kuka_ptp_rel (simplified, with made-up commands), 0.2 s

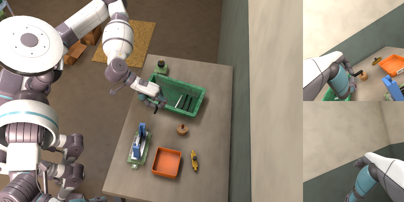R joints 22 53 83 144 56 -95 76, 404 -606 328, 85 4 -53, 27 -90 35, 119, tips 21 -14 152, 30 130 154, 6 130 155. L joints 147 33 -101 134 41 -71 94, 631 -90 138, 34 -18 -92, -85 35 -39, 0, tips 24 -49 133, 27 -74 135, 9 -56 79. Torso joints 286. Base. Camera 488 -842 1122, 10 62 -78, 99 -15 0

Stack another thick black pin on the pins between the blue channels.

R: PTP_REL {A1 0.00, A2 0.00, A3 0.01, A4 0.05, A5 0.01, A6 -0.03, A7 0.02}
L: PTP_REL {A1 0.85, A2 -7.05, A3 2.07, A4 -0.72, A5 4.99, A6 -6.41, A7 4.79}
